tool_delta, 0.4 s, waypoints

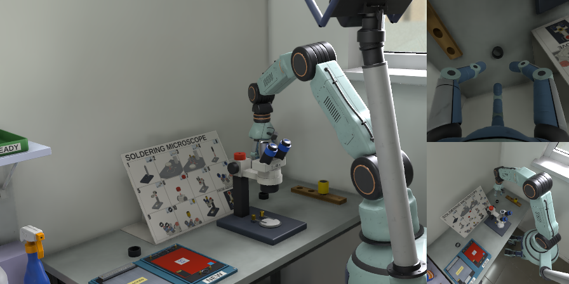R 156 537 1849, 0 100 -1, -99 0 13, 48, tips 0 -33 147, 27 16 147, -28 16 146. Base. Camera 673, -1 24 97, 100 4 0

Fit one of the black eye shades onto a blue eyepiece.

R501500618500499500499t500500500i500500500m499500500 B500500500
